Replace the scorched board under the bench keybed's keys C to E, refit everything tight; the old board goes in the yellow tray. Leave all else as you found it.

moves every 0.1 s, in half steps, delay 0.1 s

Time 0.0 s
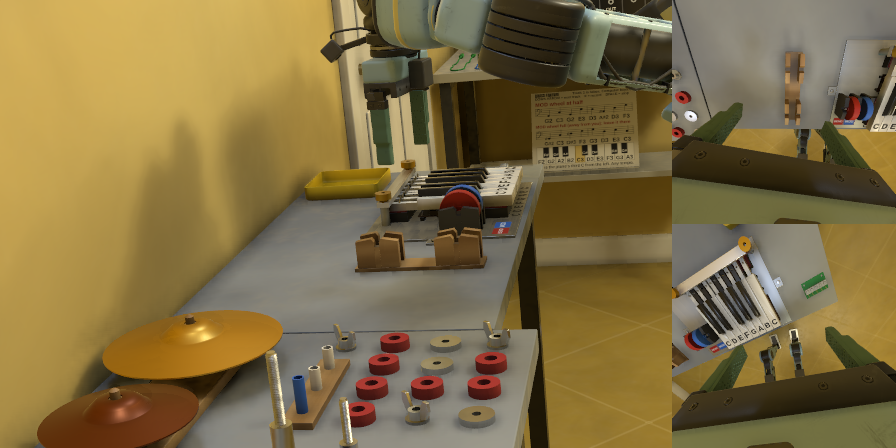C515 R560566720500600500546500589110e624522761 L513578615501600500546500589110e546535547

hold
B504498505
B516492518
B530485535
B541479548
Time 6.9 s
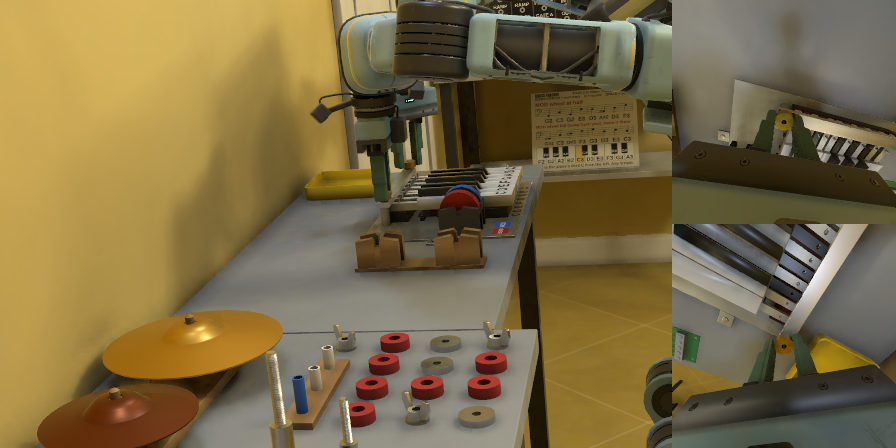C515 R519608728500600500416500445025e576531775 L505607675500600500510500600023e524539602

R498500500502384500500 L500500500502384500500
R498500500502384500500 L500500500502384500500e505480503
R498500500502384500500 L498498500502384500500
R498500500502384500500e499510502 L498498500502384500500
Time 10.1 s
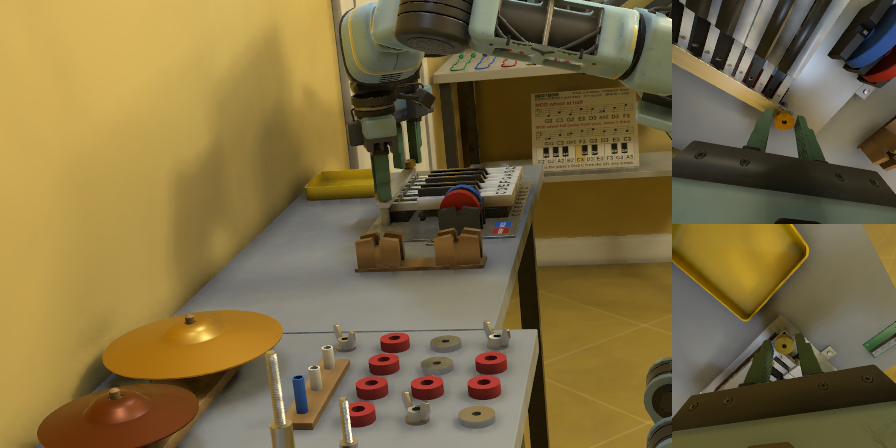C515 R519607728500600500579499561032e575542779 L506607675500600500498500400032e526531604

R500498500500616500500e501488498 L500500500500616500500
R500498500500616500500 L500500500500616500500
R500500500498616500500e501484496 L500502500498616500500e497512497
R500502500498616500500 L500500500498618500500
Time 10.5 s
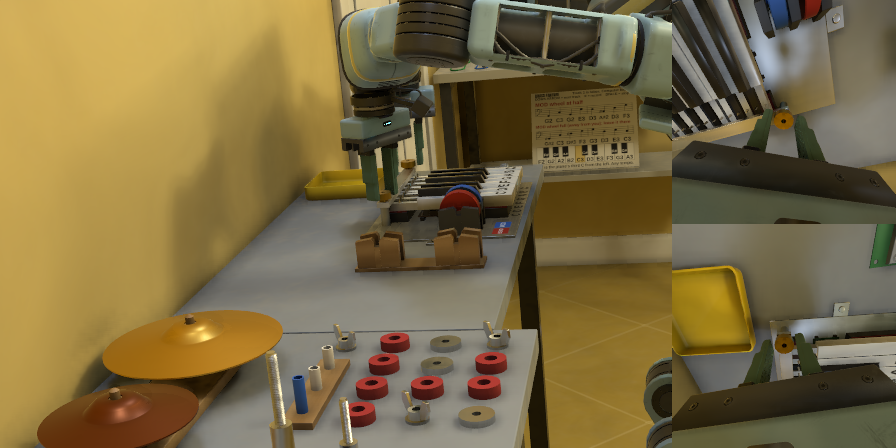C515 R519607728500600501598500479032e576539778 L505607675500600500422500437032e525536602

R500500500500616500500 L500498502500618500500
R500500500500618500500 L500500500500616500500e497512497
R500498498500618502500 L500500500500616500500
R500500500500616502500e503480495 L500500500498616500500
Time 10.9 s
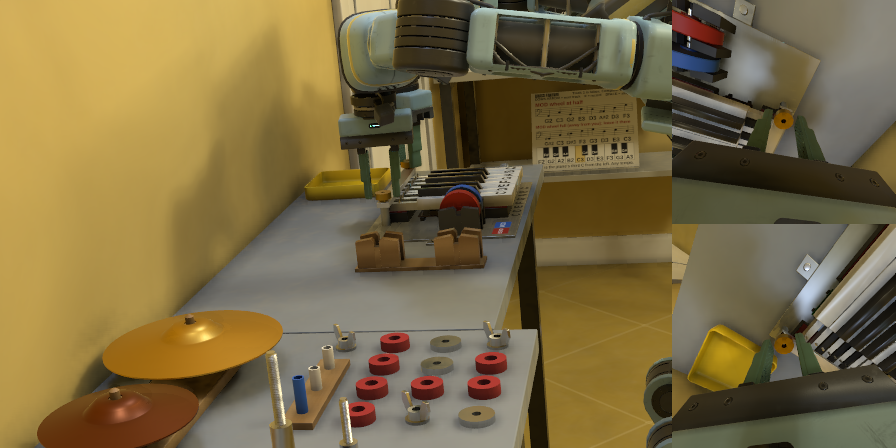C515 R519607728500600500536500407032e576536777 L505607675500600500405500530032e524539601

R500500500498616500500 L500502500498616500500
R500500500498616500500 L500500500500616500500
R500500500500616500500e500482492 L500500500500616500500e499508496
R500500500500616500500 L500500500498616500500
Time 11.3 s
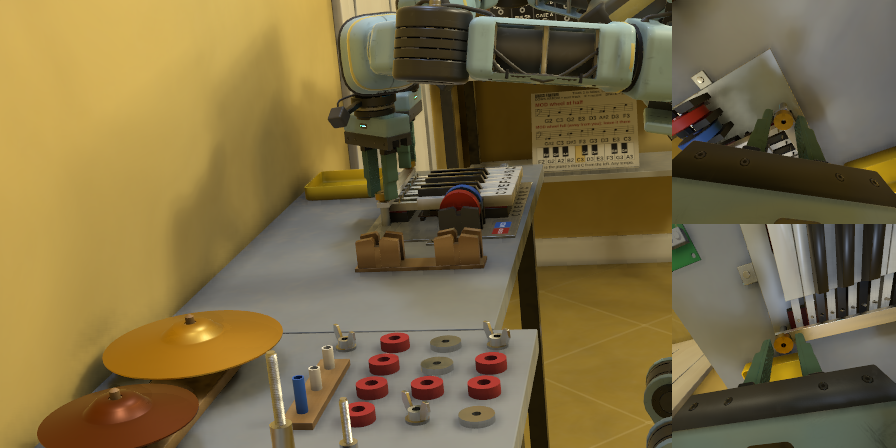C515 R519607728500600500462500407032e576533777 L505607675500600500452500588032e524542601

R500498500500616500500 L500500500498616500500
R502502500500616500500e502478489 L500500500500616500500
R500500500500616502500 L500500498500616500500
R500498498500608500500 L500500500498608500500e500502500
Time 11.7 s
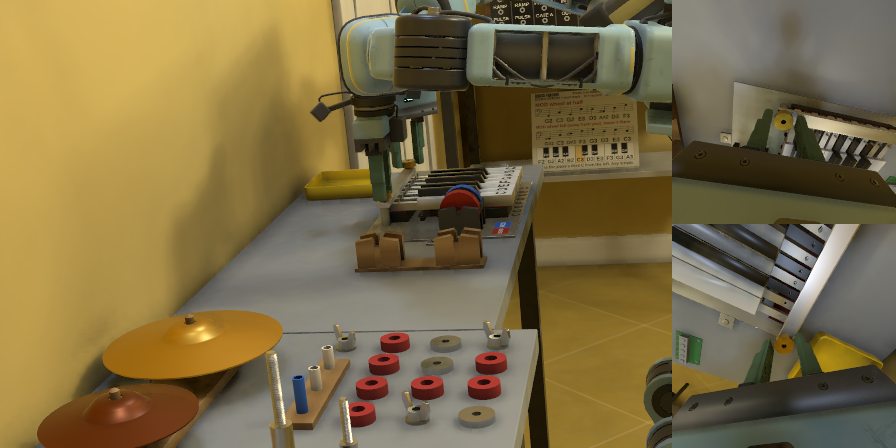C515 R519607728500600500402500480032e576528774 L505607675500600501546500589032e524545600

R500500500498568500500 L500500500498568500500
L500500502500526500500
R500500500500504500500 L500502500500504500500
hold
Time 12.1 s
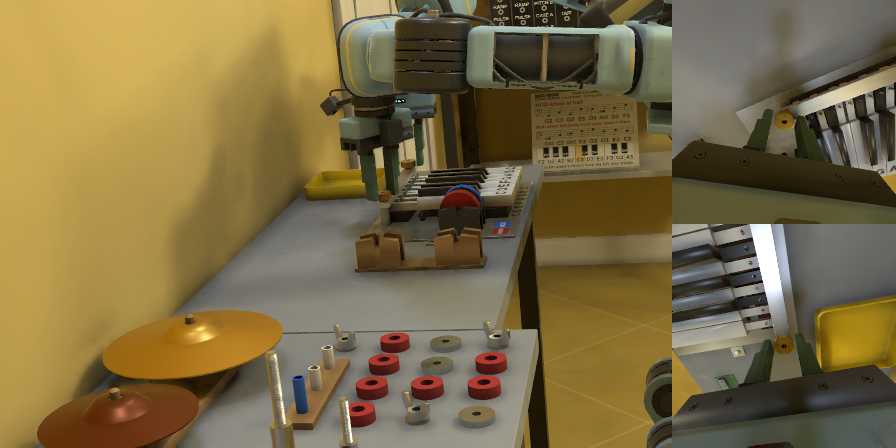C515 R519607728500600500402500521032e576526773 L505607675500600500578500563032e524544601

R500500500
R500500502500500500483 L500500500500500500482
R500500500500498500500
R500500500500490500500 L500498500500490500500
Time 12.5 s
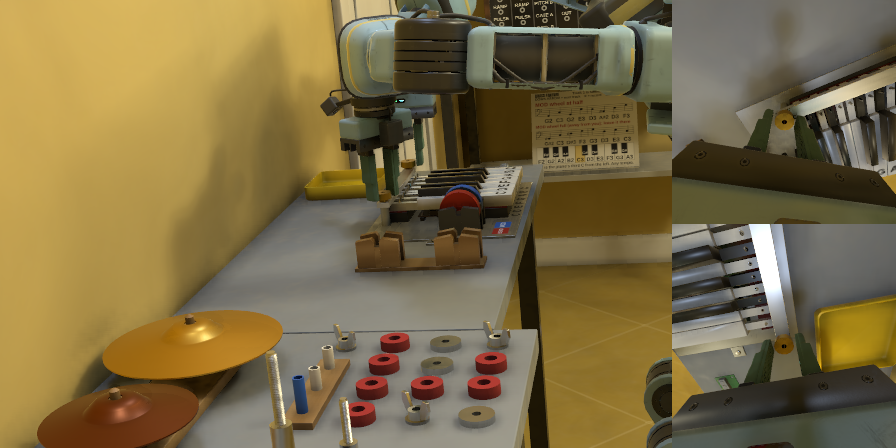C515 R519607728500600500402500521024e576526773 L506607675500600500578500563025e524544601

R500500500500450500500 L500498500500450500500
R500500500500408500500 L500498500500408500500
R500500500502388500500 L500498500500388500500
R500500500502384500500e499512504 L500498500502384500500e502486501
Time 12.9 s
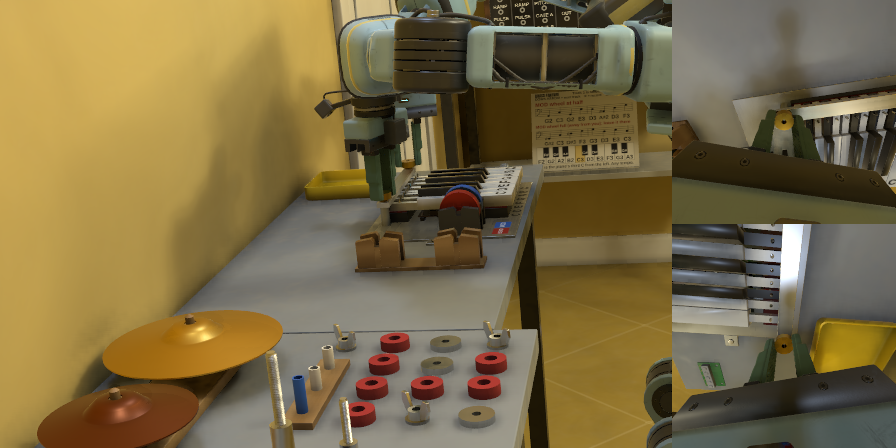C515 R519607728500600500403500475023e576530775 L506607675500600500541500591025e524544601

R500500500502384500500 L500498500502384500500
R500500500502384500500 L500498500502384500500
R498500500502384500500 L498498500502384501500
R498500500502384500500 L498498500502384501500e503482503
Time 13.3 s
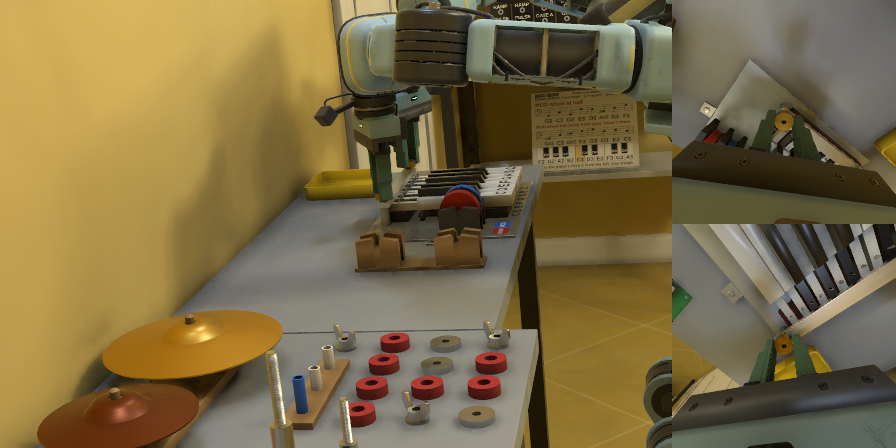C515 R519607728500600500447500415023e576532776 L506607675500600500467500594025e524542601

R498500500502384500500 L498498500502382501500
R498500500502384500500 L500498500502382501500
R498500500502384500500e499512502 L500498500502384501500
R498500500502384500500 L500498500500384502500
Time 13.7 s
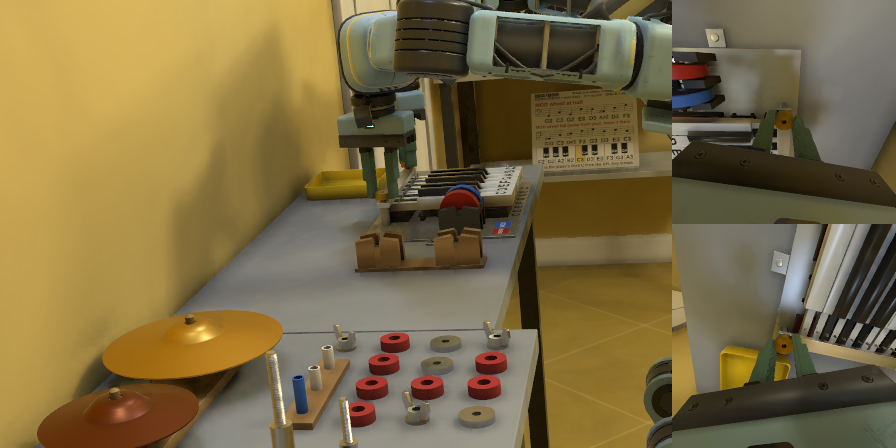C515 R519607728500600500531500405023e576536778 L506607675500600500406500535025e524539602

R498500500502384500500 L498498500500384500500e505478505
R498500500502384500500 L498498500500384500500
R500500500502384500500e498508500 L498498500500384502500
R500500500500382500500 L498498500500384502500
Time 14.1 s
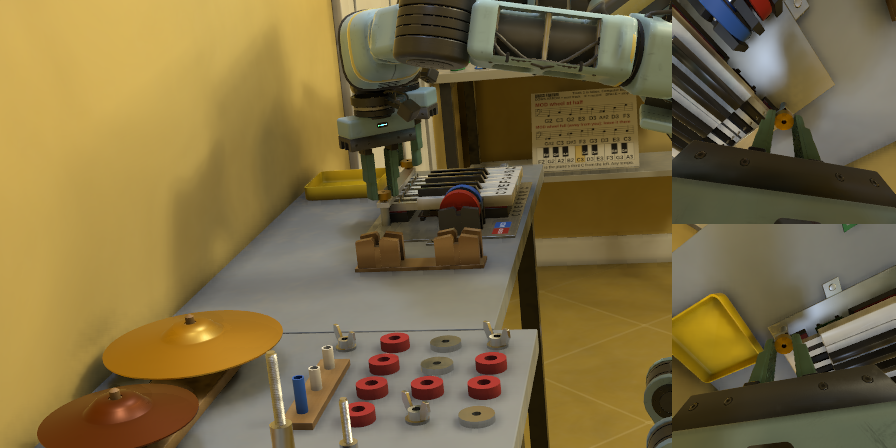C515 R519607728500600500593500463023e576539778 L506607675500600500413500451025e525536603

R500500500500382500500 L498498500502382500500
R500500500502384500500e498504499 L498498500502384500500
R500500500502384500500 L498498500500384502500
R500500500502384500500 L498498500500384502500e508474508
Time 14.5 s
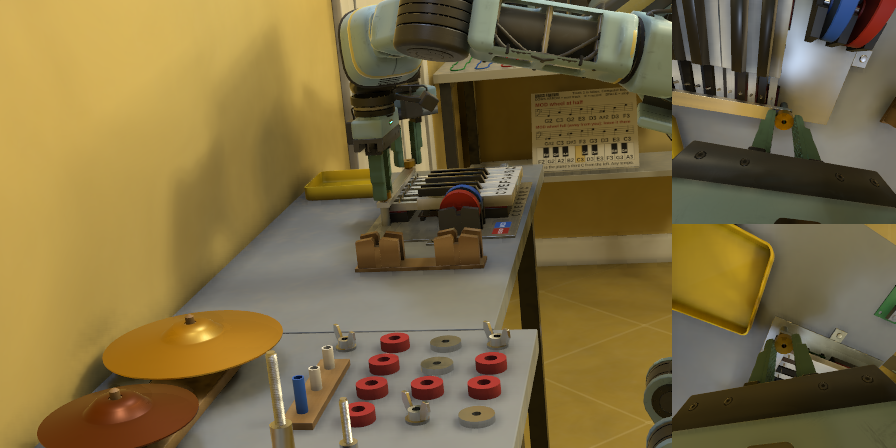C515 R519607728500600500583500556023e576541779 L506607675500600500492500400025e526532604

R500500500502384500500 L498498500502384501500
R500500500502384500500 L498498500502382501500
R500500500502384500500 L498498500502382501500
R500500500502390500500e498502499 L498498500502392501500e511474510
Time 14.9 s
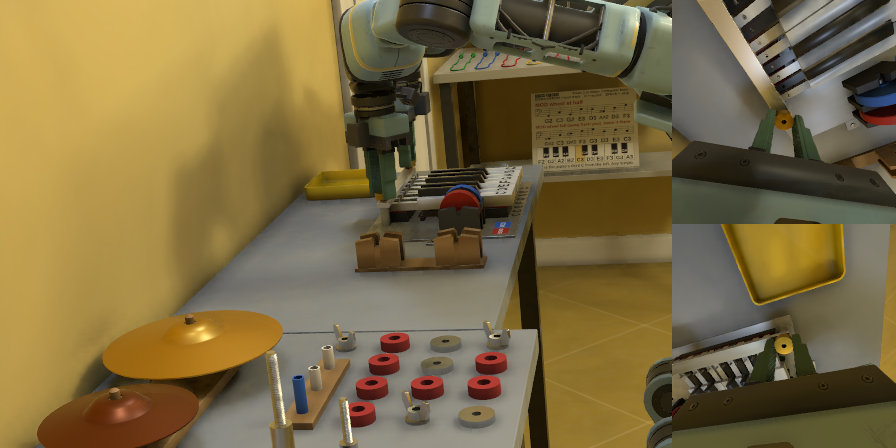C515 R519607728499600500521500598023e576543780 L506607675500600500563500422025e528528605

R500500500502430500500 L498498500500432502500
hold
L498498500500496502500
R500500500502500500500
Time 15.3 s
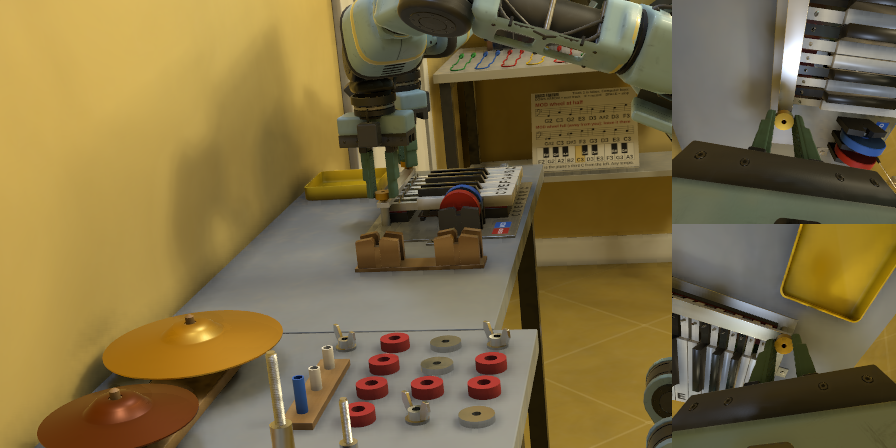C515 R519607728500600499469501595023e576544780 L506607675500600500593500464025e529525607

hold
R500500500502500500510 L498498500500500502510
R500500500502500500509 L498498500500502502508
R500500500502510500500 L500500500500510500500
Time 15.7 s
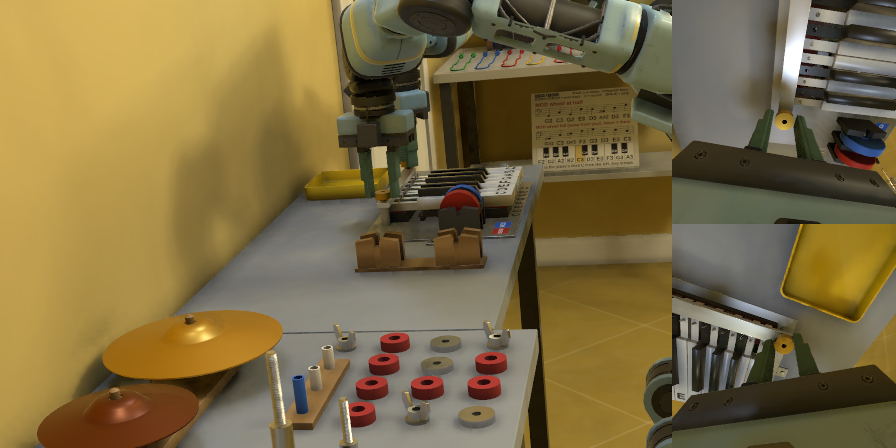C515 R519607728500600500469500595032e576544780 L505607675500600500594500465035e529525607

R500500500500550500500 L502502500500550500500
R500500500500592500500 L500500500500592500500
R500500502500612500500e502490500 L500500500500612500500
R500498500499616502500 L500500500498616500500
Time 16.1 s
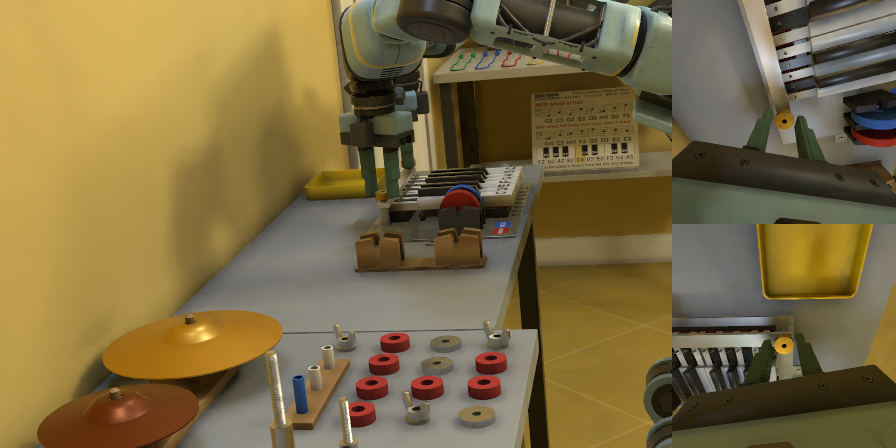C515 R519607728500600501526499597032e575543779 L505607675500600501559500419033e528528605

R500498500499616502500 L501502498498616500500
R500502500500616500500e499490496 L500502500500616500500
R500500500500616500500 L500500500500616500500
R500498498498616500500 L500500500498616500500e497512497
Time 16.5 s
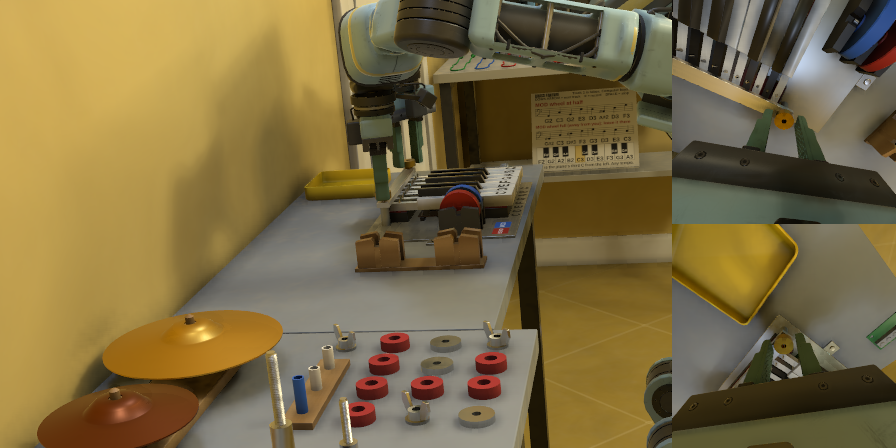C515 R519607728500600501590500543032e576541779 L505607675500600500477500403033e526533603

R500500500498616500500e501488498 L500500500498616500500
R500500502500616500500 L500500500498616500500
R500500500500616500500 L500500500500616500500
R500500498500616502500e501484496 L500500500500616500500
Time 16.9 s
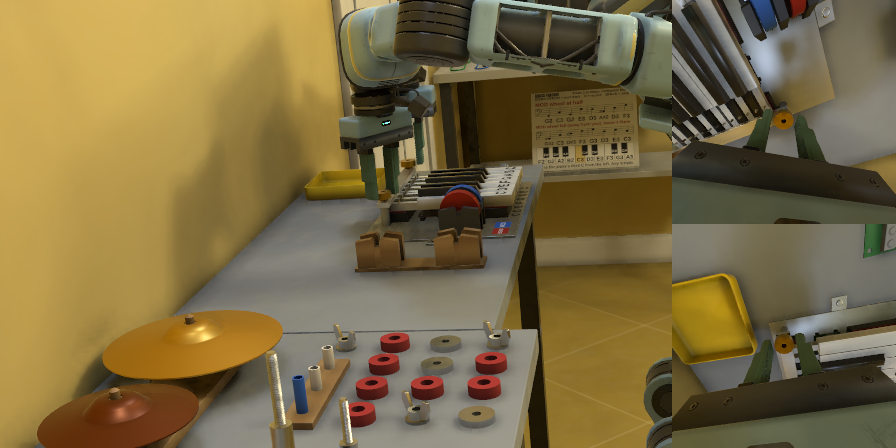C515 R519607728500600500591500459032e576539778 L505607675500600500411500455033e525536602

R498500499500618502500 L500500500500618500500
R500500500498618500500 L500500500498618500500
R500500500498616500500e501486498 L500502500498616500500e500512500
R500500502500616500500 L500500502500616500500
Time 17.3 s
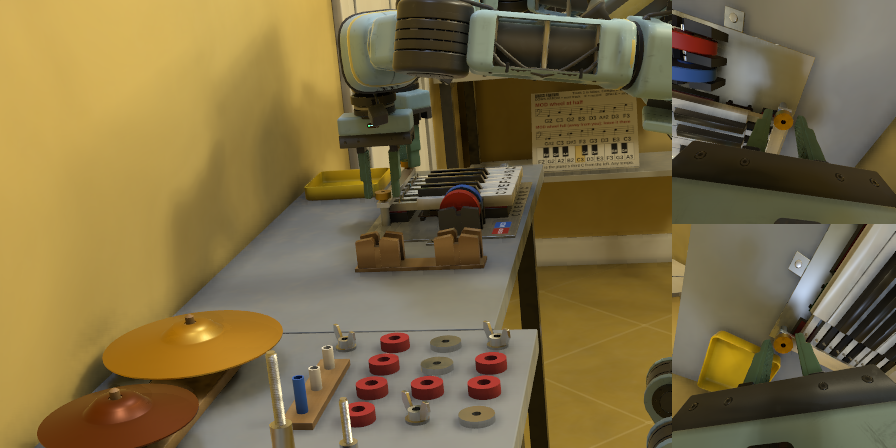C515 R519607728500600500526500404032e576536777 L505607675500600500408500540033e524540601

R500500500500616500500 L500498500500616500500
R500500500500616502500e501484494 L500500498498616500500e500508498
R500498500500616502500 L500502500498616500500
R502500500498616500500 L500500500498616500500
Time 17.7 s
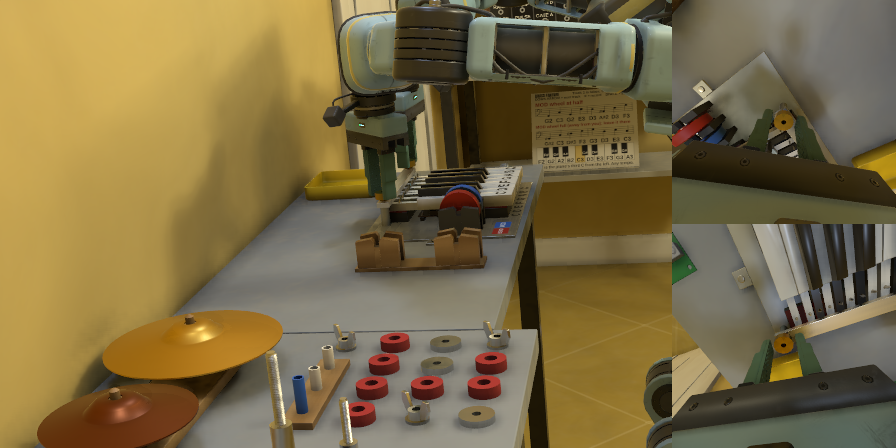C515 R519607728500600501452500412032e576533776 L505607675500600500461500592033e524541601

R500500498498616500500e500480490 L500500500498616500500
R500502500500616500500 L500500500500616500500
R500498500500616500500 L502500500500616498500e498504500
R500500500500608500500 L500500500498608500500
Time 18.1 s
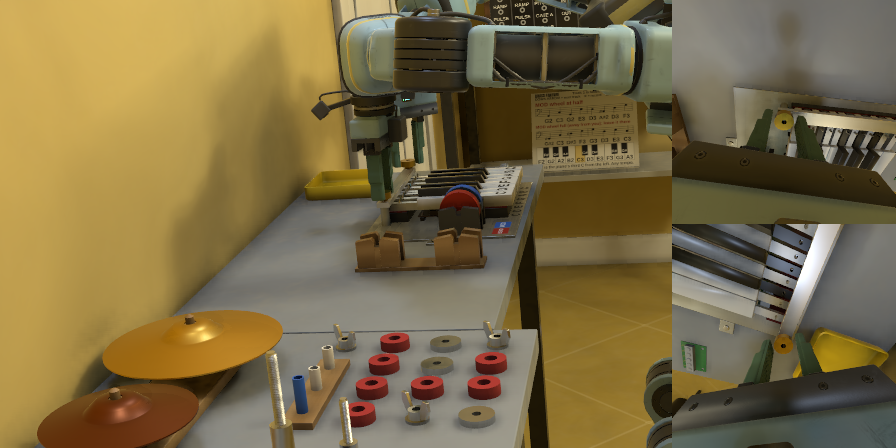C515 R519607728500600500402500480032e576529774 L505607675500600501545499589033e524544600

R500500500500568500500 L500500502498568500500
R500500500500524500500 L500500500500526500500
hold
R500500500500500500500
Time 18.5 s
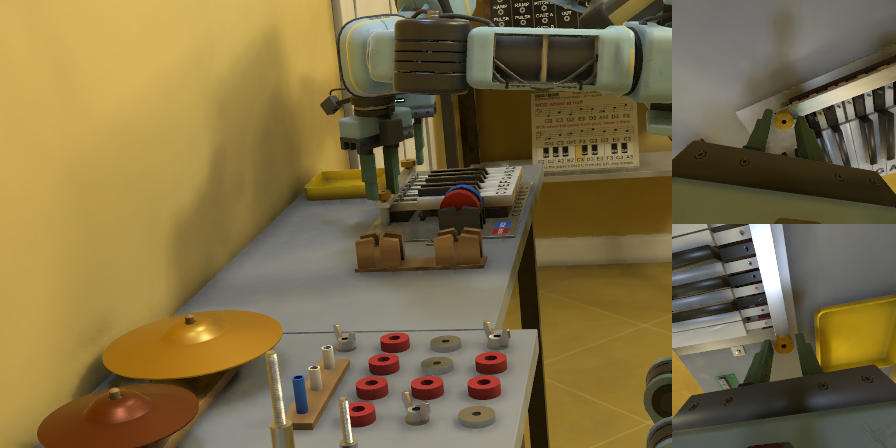C515 R519607728500600500402500521032e576527773 L505607675500600500578500563033e524545601

hold
R500500500500500500482 L500500500500498500482
hold
R500500500500490500500 L500500500500492500500
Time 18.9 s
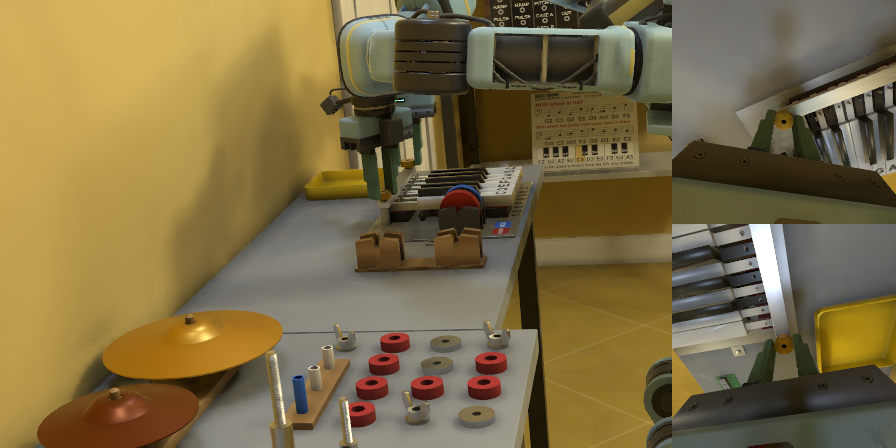C515 R519607728500600500402500521025e576527773 L505607675500600500578500563025e524545600

R500500500500450500500 L500500500500450500500
R500500500500408500500e500514508 L500500500500408500500
R500500500500388500500 L500500500500388500500
R498500500500384500500 L500500500500384500500e502488501
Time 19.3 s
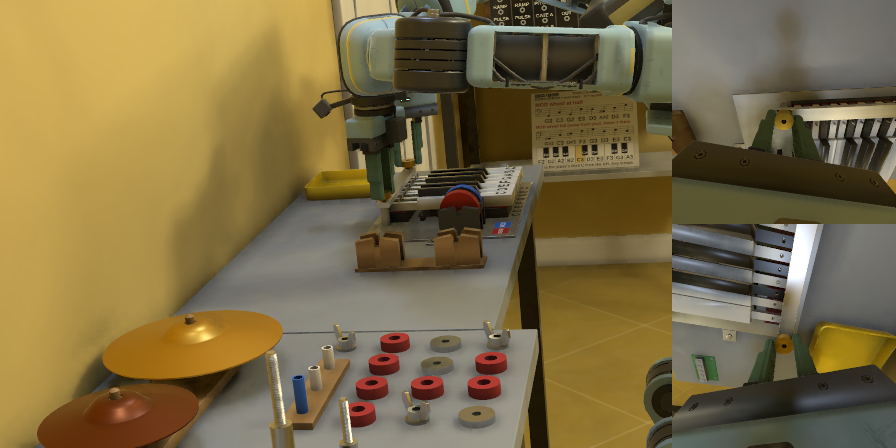C515 R519607728500600500407500465024e576530775 L505607675500600500531500595025e524544601

R498500500500384500500 L500500500502384500500
R498500500502384500500 L500500500502384500500
R498500500502384500500e499512502 L500500500502384500500e500488502
R498500500502384500500 L500500500502382500500
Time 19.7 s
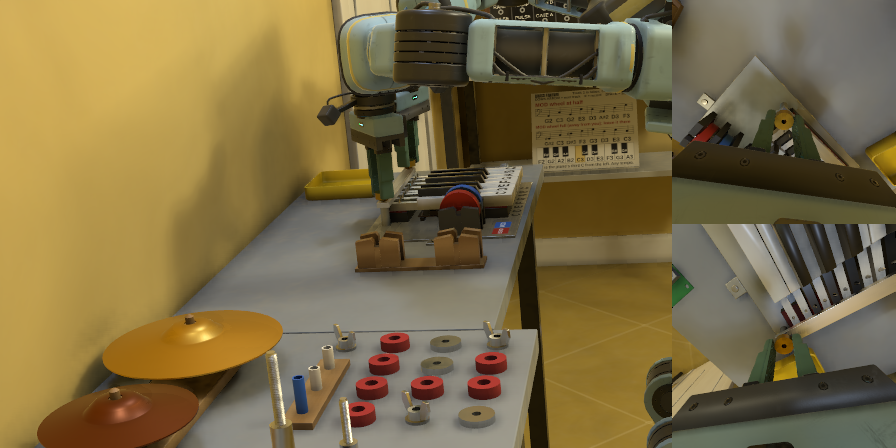C515 R519607728500600500467500406024e576533777 L505607675500600500448500585025e524541601

R498500500502384500500 L500500500502382501500
R498500500502382500500 L500500500502384501500e502486501
R498500500502384500500 L498500500502384501500
R498500500502384500500e498508500 L498500500502384501500
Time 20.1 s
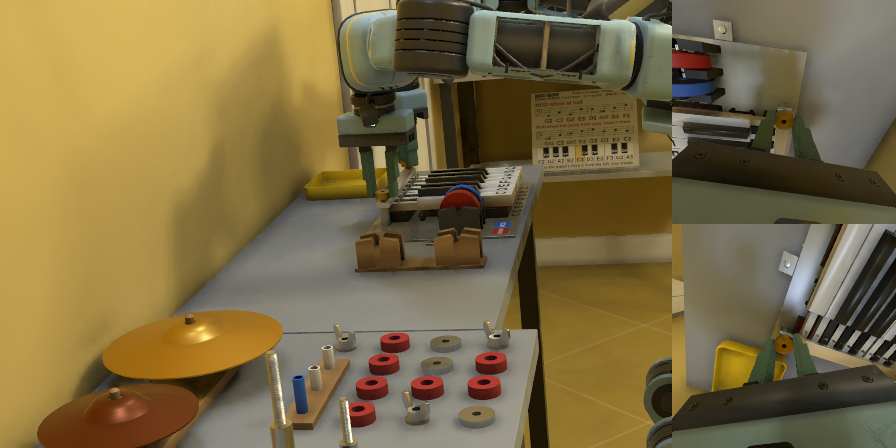C515 R519607728500600500542500409024e576536778 L506607675500600500403500525025e524539602

R498500499500384500500 L498500500502384501500
R498500499500382500500 L498500500500384502500e505478505
R498500499500384500500 L498500500500384500500
R500500498500384500500 L498500500500384500500
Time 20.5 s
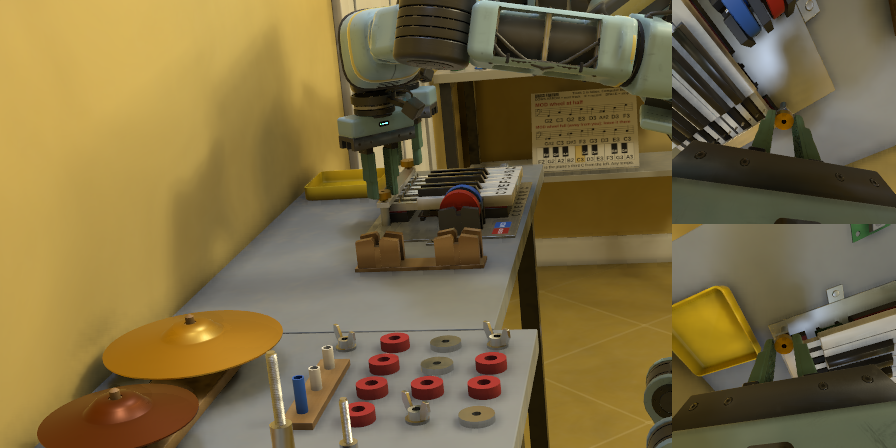C515 R519607728500600500596500473024e576539778 L506607675500600500418500442025e525536602

R500498498500384500500e498508500 L498500500500384502500
R500498498500382500500 L498500500500382502500
R500498498500382500500 L498500500502382500500e506478509
R500498500502384500500 L498500500502384500500
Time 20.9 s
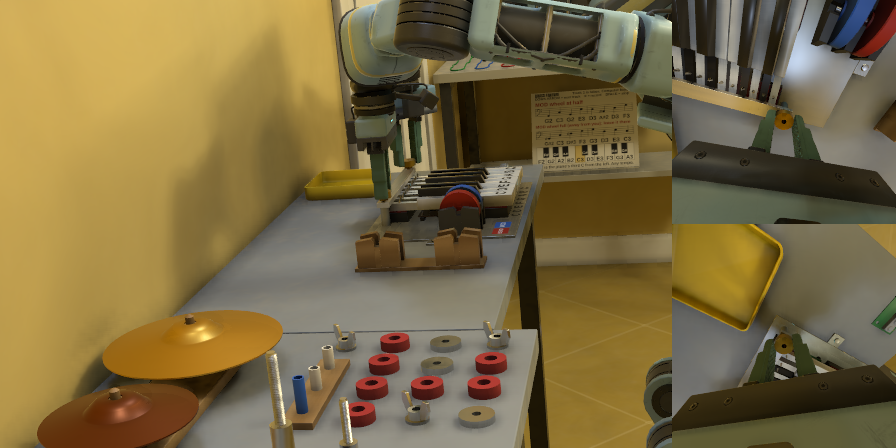C515 R519607728500600500582500557024e576541779 L506607675500600500492500400025e526533603

R500498500502384500500e500506502 L498500500500384502500
R500498500502384500500 L498500500500384502500
R500498500501384498500 L498500500502384501500
R500498500502392500500e497502497 L498500500502390501500
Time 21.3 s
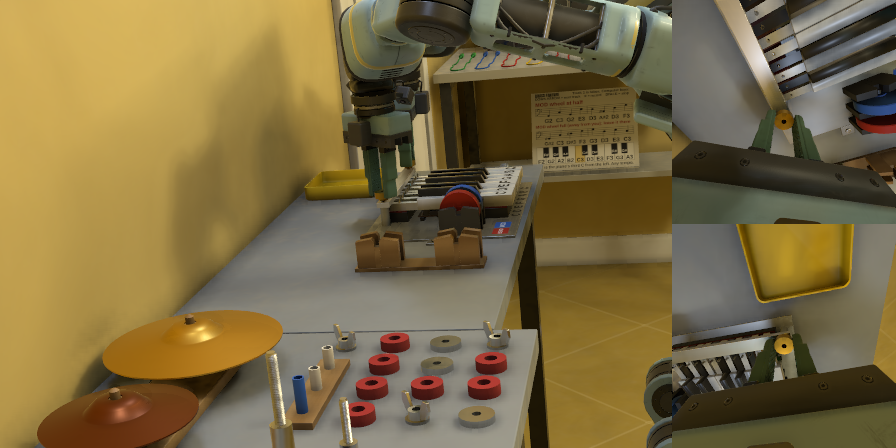C515 R519607728500600500510500599024e576543780 L506607675500600500571500430025e528528605

R500498500502432500500 L498500500500432502500
R500498500502474500500 L498500500500476502500
hold
hold
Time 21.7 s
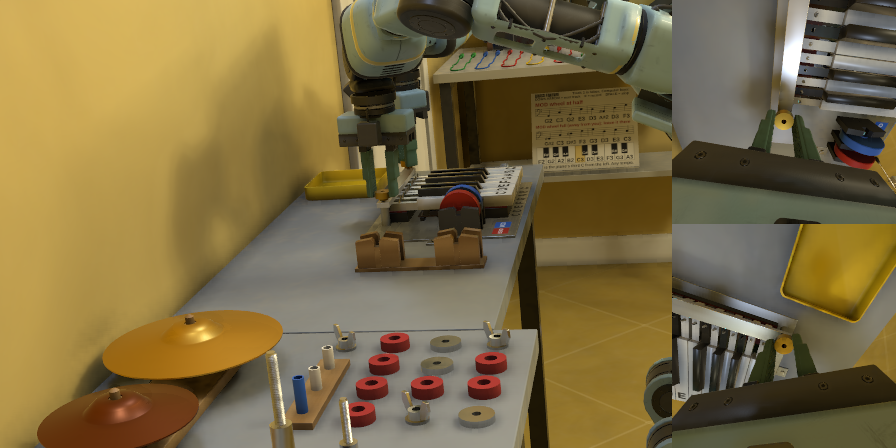C515 R519607728500600500469500595024e576544780 L506607675500600500594500465025e529525606

R500500500500502500510 L498500500500502502510
R500500500500510500508 L498500500500510500507
R500500502502550500500 L500500500500550500500
R500500502502592500500 L500500500500592500500e496512491
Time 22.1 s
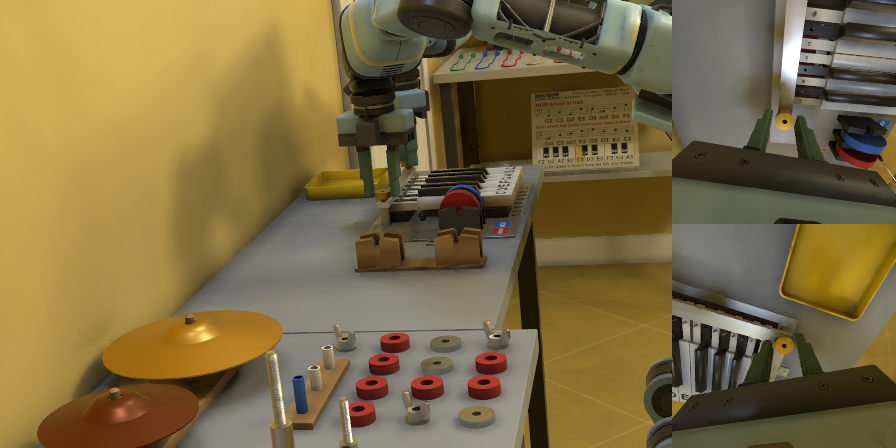C515 R519607728500600500476500597032e576544780 L505607675500600500591500458032e529526607

R500500500500612502500 L500500500500612500500
R500500500499616502500e499488496 L500500500500616500500
R500500500498616500500 L500500500500616500500
R500500498498616500500 L500500498500616500500
